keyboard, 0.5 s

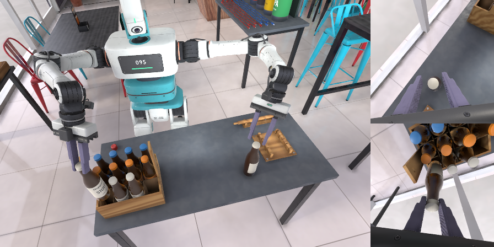R -389 586 372, -13 91 -40, 95 0 -32, 29. L 242 671 530, -24 91 -35, -83 -1 56, 48. Base. Camera 936, -5 73 68, 100 7 0

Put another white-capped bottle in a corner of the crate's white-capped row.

R> a1 f12 x29 L> d2 f10 w1
